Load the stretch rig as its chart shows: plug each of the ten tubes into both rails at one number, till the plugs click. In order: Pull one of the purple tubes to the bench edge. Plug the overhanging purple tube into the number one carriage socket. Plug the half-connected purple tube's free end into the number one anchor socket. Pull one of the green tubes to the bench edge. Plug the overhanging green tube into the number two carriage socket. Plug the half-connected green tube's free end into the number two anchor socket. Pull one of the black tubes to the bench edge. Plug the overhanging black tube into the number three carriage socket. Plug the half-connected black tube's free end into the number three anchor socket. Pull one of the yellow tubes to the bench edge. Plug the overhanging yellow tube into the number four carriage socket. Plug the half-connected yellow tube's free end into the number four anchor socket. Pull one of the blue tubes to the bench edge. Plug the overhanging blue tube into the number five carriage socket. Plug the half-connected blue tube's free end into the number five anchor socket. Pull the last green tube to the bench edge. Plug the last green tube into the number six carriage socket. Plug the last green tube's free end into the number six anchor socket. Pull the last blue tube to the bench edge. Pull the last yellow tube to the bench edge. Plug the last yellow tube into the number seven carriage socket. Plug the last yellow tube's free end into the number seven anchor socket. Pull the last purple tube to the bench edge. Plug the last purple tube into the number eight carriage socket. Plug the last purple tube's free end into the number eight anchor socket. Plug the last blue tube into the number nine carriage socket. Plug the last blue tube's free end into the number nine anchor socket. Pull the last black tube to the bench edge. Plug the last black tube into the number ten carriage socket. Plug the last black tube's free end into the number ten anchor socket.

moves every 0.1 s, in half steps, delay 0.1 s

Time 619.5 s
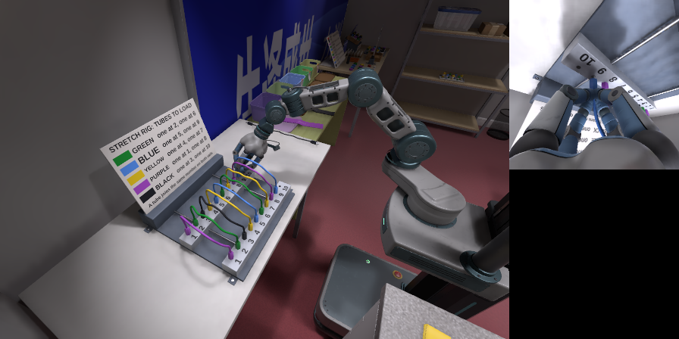C541 R491655430451586487460464416002t500491657i508500659m500512659r487500659e588572429

R502538504
R504534504t500516490i473500481m500471481r528500482
Rt500512493i479500486m500477486r523500486
Rt500508496i484500491m500482491r517500491
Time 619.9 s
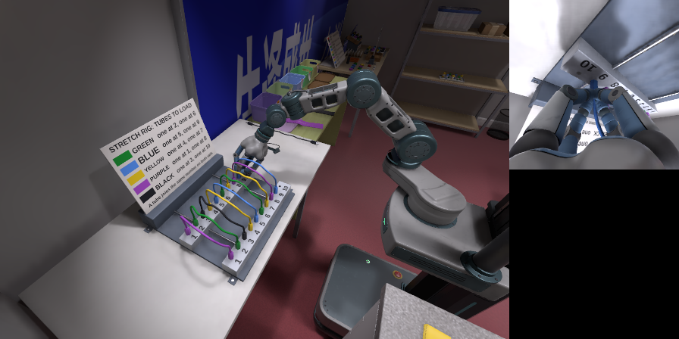C541 R491658431450586487461464415002t500491657i509500659m500512659r487500659e588573430

Rt500505498i489500494m500488494r512500494
Ri489500494
R502518500
R502508500
R502498500
R502490502
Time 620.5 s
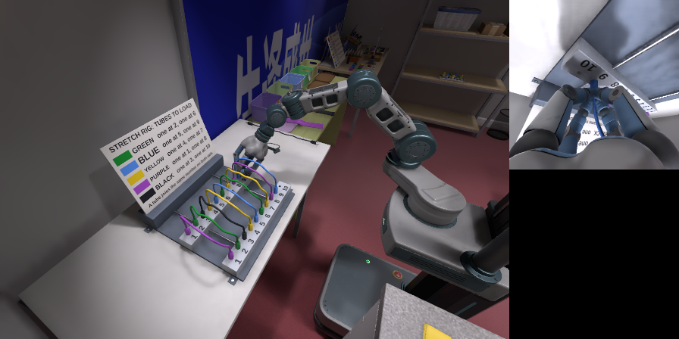C541 R491657431450586487460464416004t500490658i510500659m500513659r486500659e588573429

R500488500m500487494
Rt500507496i487500493m500485492r514500493
Rt500508496i486500492m500484492r515500492
R502494500t500509495i485500491m500483491r516500491
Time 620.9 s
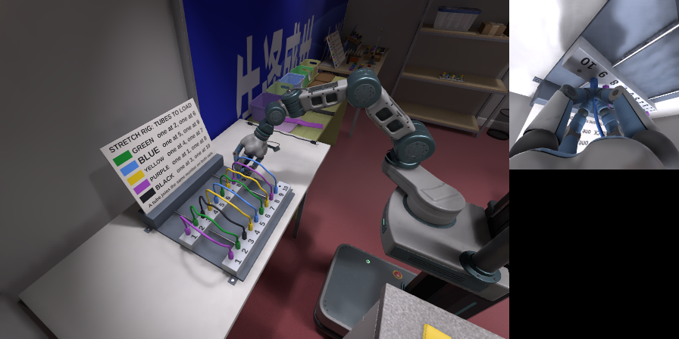C541 R491656431452587487460465416003t500490657i510500659m500513659r486500659e588572429

Rt500509495i483500490m500482490r518500490
hold
Rt500503497i491500494m500489493r511500493
Rt500492500i506500498m500503497r497500497
Rt500486500i516500499m500512498r488500498
Rt500485501i516500500m500513499r487500499
R502498500i512500500m500512499
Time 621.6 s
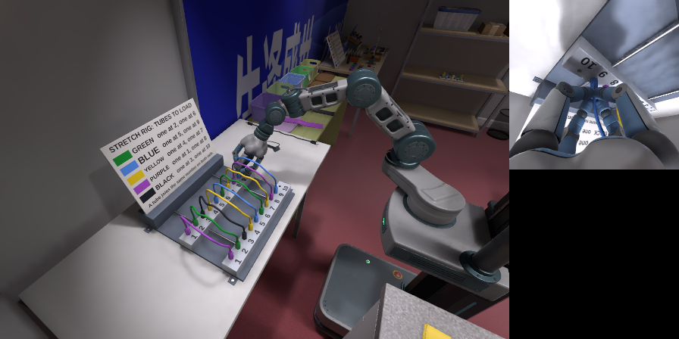C541 R491656431451586487460465416014t500484657i515500657m500517658r483500657e588572429

Rm500509499r495500500
Rm500506499r499500500
Rm500504500
hold
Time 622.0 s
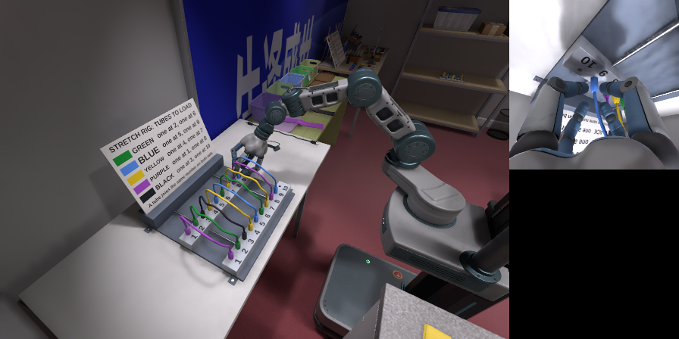C541 R491655431451586487460465416037t500474658i526500657m500530656r473500657e588572429

R502498500m500501501
R512484510m500500501
R524470518m500499501
R534460523m500498500
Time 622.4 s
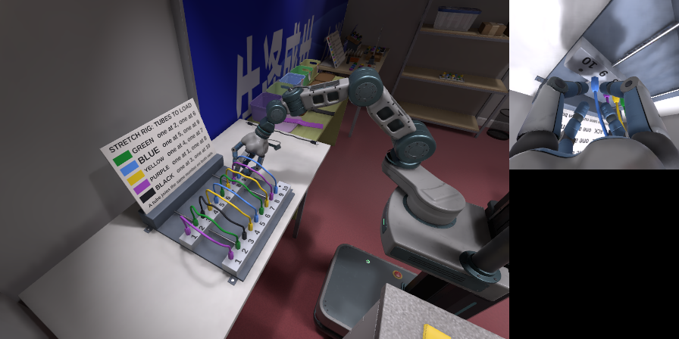C541 R493654432452586487460465416037t500474658i526500657m500530657r473500657e589571429

R540458521498498500500m500498500
R556452521498496502500m500497500
R576444517498494506500
R596434512496494508500
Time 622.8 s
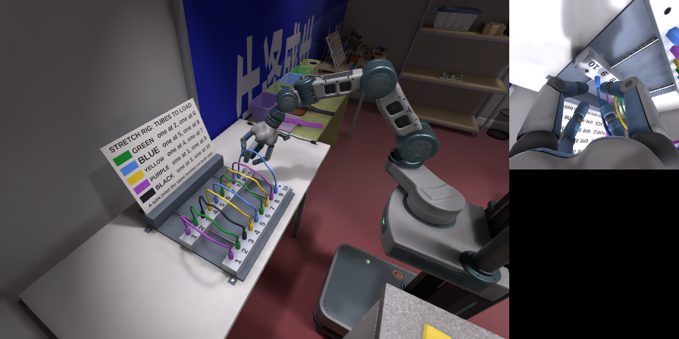C541 R503644436450586486462464415034t500474658i526500657m500527658r473500657e599565431

R608430508494492508500
R606432508496492510500
R598438506496492510500
R574454503496494506500
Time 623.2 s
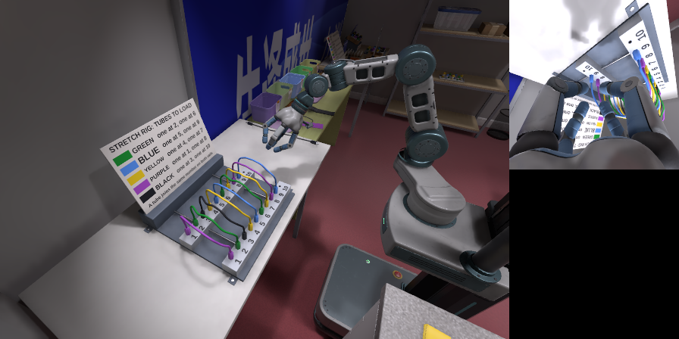C541 R524630438444581482469459414034t500474658i526500657m500526658r474500657e621555432

R548472501498494502500
R522488500498496500500
hold
hold
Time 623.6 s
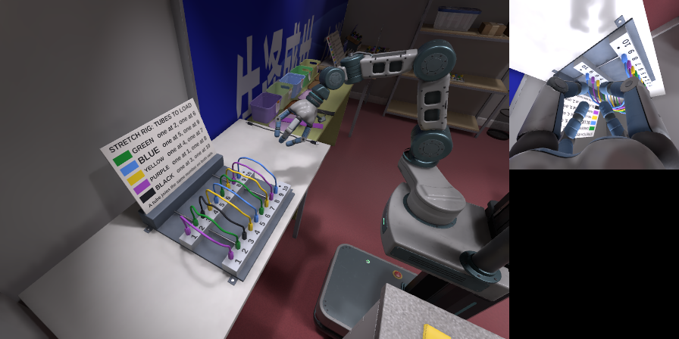C541 R533624438443579479472457414034t500474658i526500657m500526658r474500657e633552431

hold
hold
Rt500497501i505500502m500503501r495500502
Rt500481505i520500505m500519505r478500506
Rt500458506i566500500m500543506r434500500
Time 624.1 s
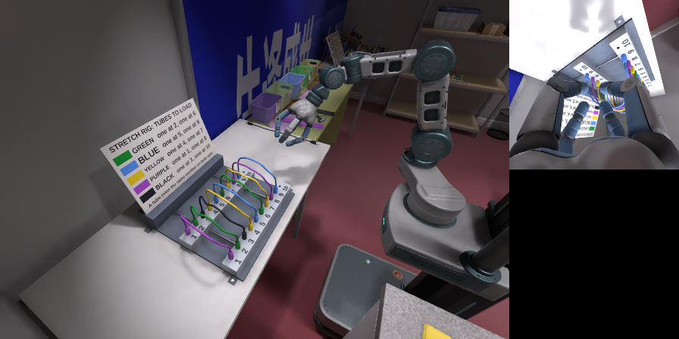C541 R533625438443580479472457414035t500473658i527500658m500527658r473500658e633552431

Rt500444500i576500490m500556500r424500490
Rt500456495i566500482m500549495r436500482
Rt500474493r465500484
Ri517500489r483500489
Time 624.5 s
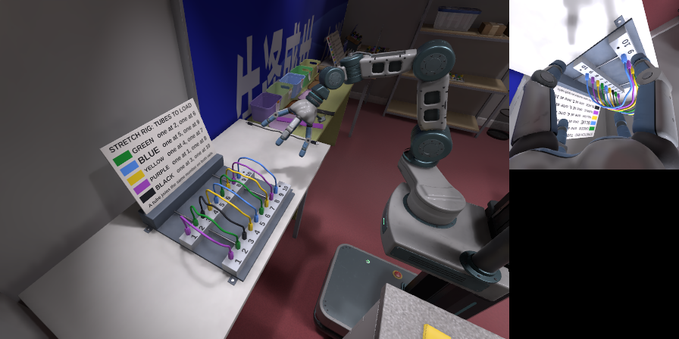C541 R533625438443580479472457414152t500413660i606500651m500585660r394500651e633552431

Ri514500489r488500491
Rm500502499r490500492
R502502504t500513500m500489499r492500494
R508506512502500498500
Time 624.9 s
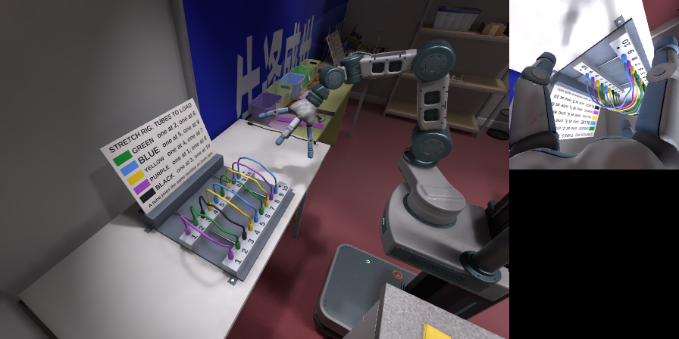C541 R533625438443580479472457414160t500407657i621500640m500593658r380500642e633552431

R518514526502502494500t500512500m500489499
R529522542504502492500t500512500m500489500
R535528551506502490500t500512500m500488500e508510516
R539532557506504488500t500512500m500488500
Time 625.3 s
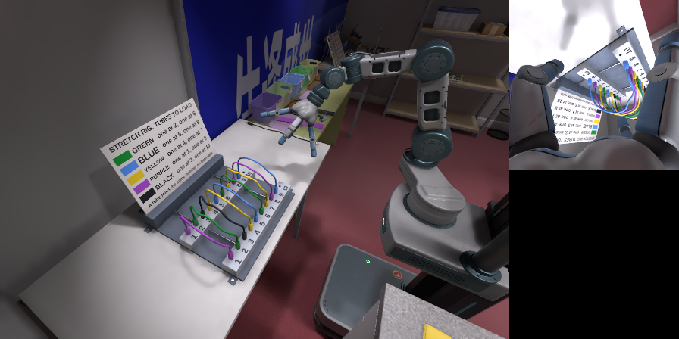C541 R537628445447582481470460413132t500426658i624500638m500577658r376500638e634553433

R541534559506504488500t500512500m500489500
R541532559506502488500t500512500m500488500
R541532559506502488500t500512500m500488500
R541532559508504488500t500512500m500488500
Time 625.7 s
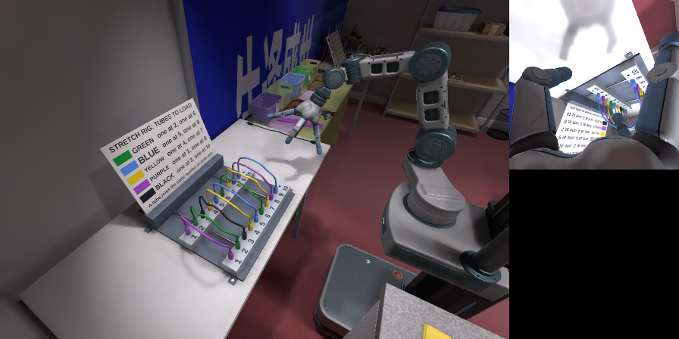C541 R546635457453587485465467413102t500442658i624500638m500563658r376500638e635555437

R541534559508504488500t500512498m500488500
R541534559506504488500t500512488m500488500
R541532559506504488500t500511480m500488491
R541534559508504488500t500513474m500488482
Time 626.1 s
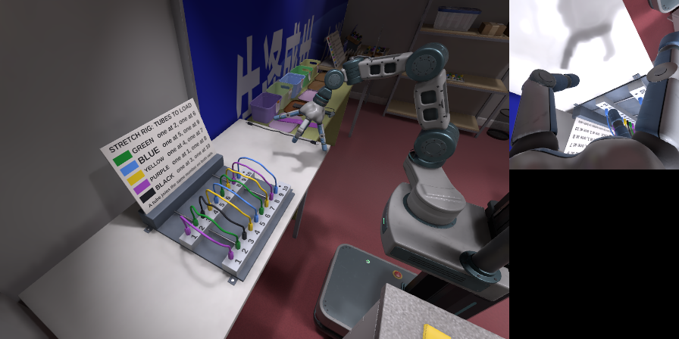C541 R554641468460591490461473412076t500456654i624500638m500551658r376500638e635556440

R541532559508502488500t500511481m500486471
R541532559508504488500t500511490m500488477
R541534559508504488500t500509497m500489486
R541534559508504488500t500505499m500490495
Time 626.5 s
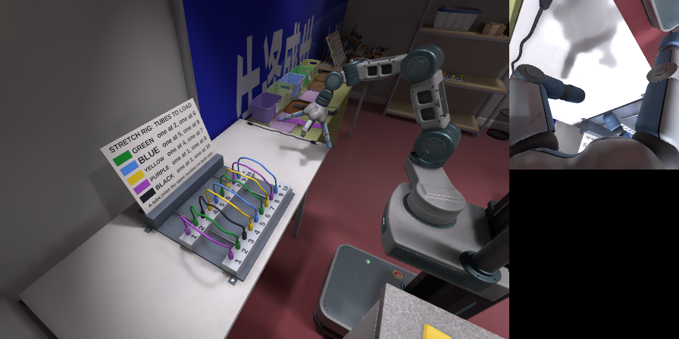C541 R564649482468595496457482412041t500472628i624500638m500532630r376500638e635559445

R541532559508504490500t500503499m500498497
R541532559508504490500t500506497i496500503m500494495r503500503
R541532559508502488500t500501500i499500500m500498499r501500500e500524524
R539534559508502488500t500502498i496500503m500493497r502500502
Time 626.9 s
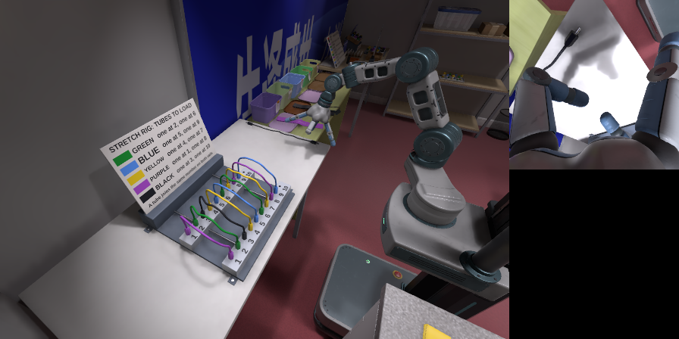C541 R572655494475597500454488412030t500478626i623500639m500526626r376500638e634561448

R541534557508504490500t500498502i503500498m500499503r499500499
R537530555508504490500t500501500i501500500m500499500
R531524545506504490500t500498502i503500498m500501503
R523518532504502494500r499500499
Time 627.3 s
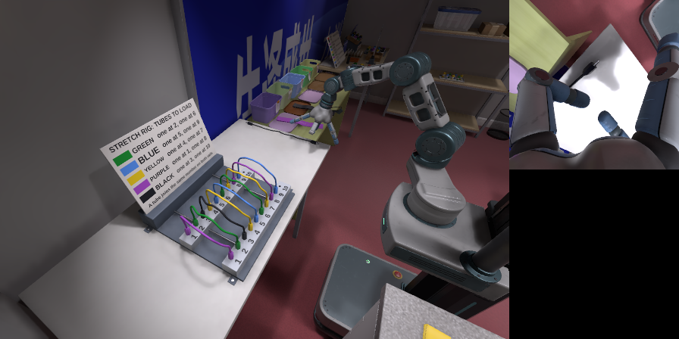C541 R581663507484598506451497413025t500479626i623500639m500522626r377500639e633567455

R512510518504502496500
R506504508
R500500502502500500500
hold
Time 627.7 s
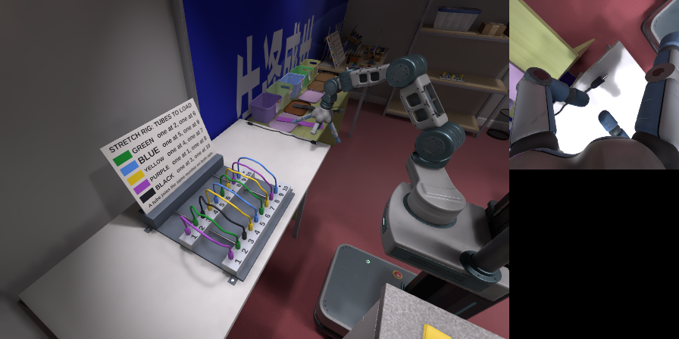C541 R584665511486599508450500413027t500477627i624500638m500523628r376500638e633568456

hold
R500508498
R502520498
R504538498
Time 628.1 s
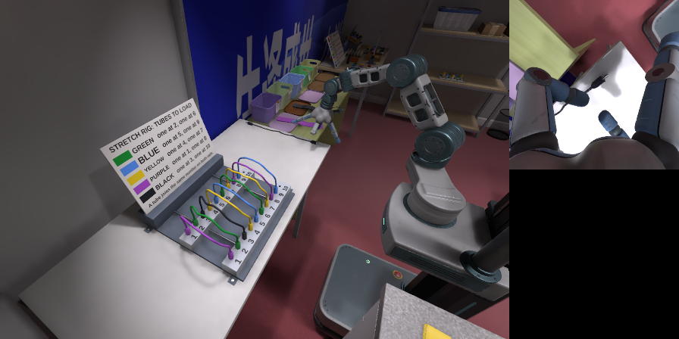C541 R584666510486599508450500413027t500477627i624500638m500523628r376500638e633568456

R506552498
R506560498
R506556498500502500500
R504544498
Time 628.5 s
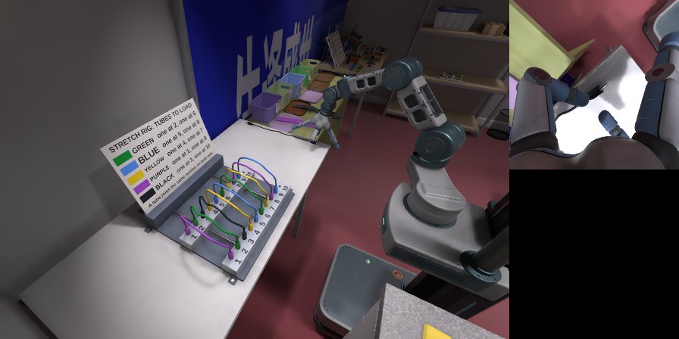C541 R585675510486599508450500413027t500477628i624500638m500523628r376500638e632571458

R500530498
R500516500
R500506500
hold
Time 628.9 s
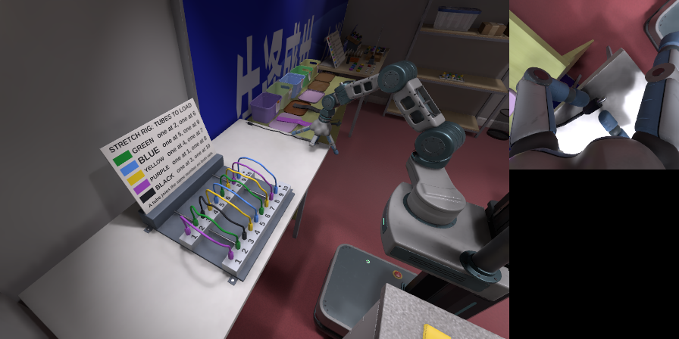C541 R585683510486599508450500414027t500477628i624500638m500523628r376500638e630574460

hold
Rt500505500m500495500
hold
Rt500505500m500495500
Rt500505500m500495500
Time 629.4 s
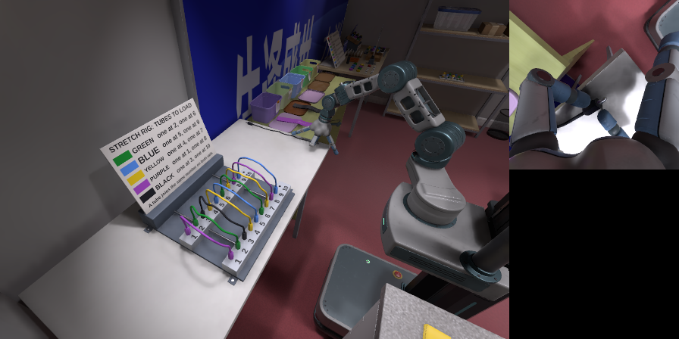C541 R585682510486599508450500414020t500481628i624500638m500520628r376500638e630574460

Rt500505500m500495500
Rt500505500m500495500
Rt500501500m500497500
Rt500501498i499500501m500498497
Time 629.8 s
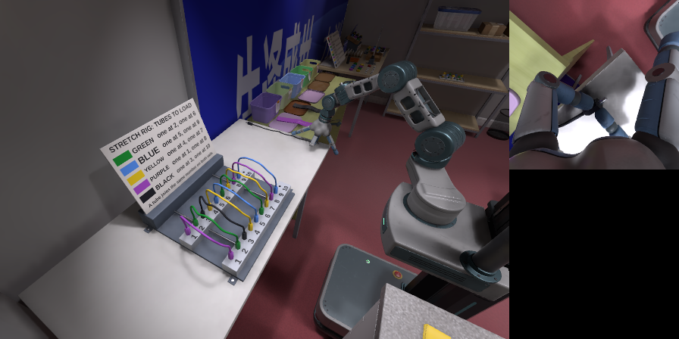C541 R585682510486599508450500414010t500486628i624500638m500515628r376500638e630574460

Ri497500503m500497496r503500503
Rt500503497i495500504m500496496r504500504
Rt500503499i495500504r505500504
Rt500503499i496500504r504500504
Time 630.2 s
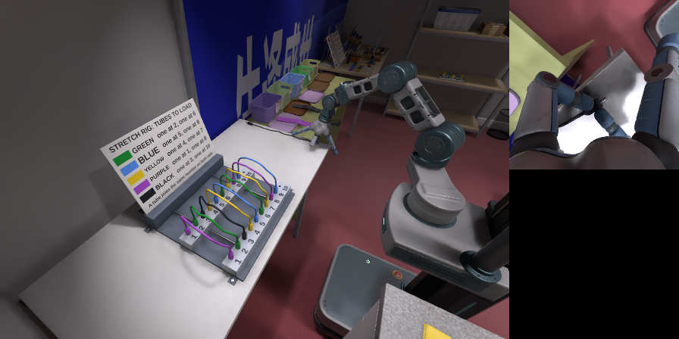C541 R585682510486599508450500414009t500486627i620500641m500514627r379500641e630574460

Ri493500505r504500504
Rt500503498i493500505m500495497r507500505
Rt500503497i494500505m500495496r505500504
R500498500i493500505m500494496r504500503
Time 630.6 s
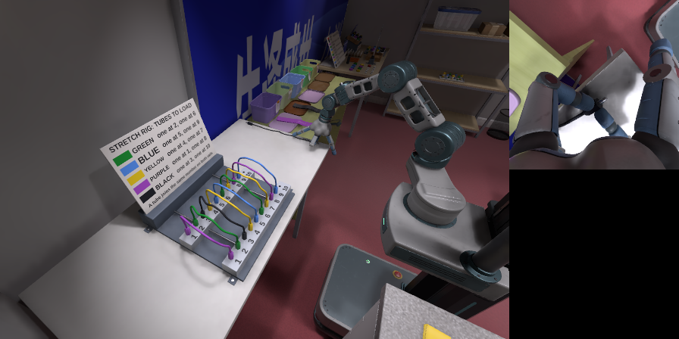C541 R585682510486599508450500414008t500487627i614500646m500514627r384500645e630574460

R500492500t500504497i493500505m500494495r506500504
R500482498i496500502m500493495r504500503
R504468496i497500501r505500503
R510460490i498500501r504500502
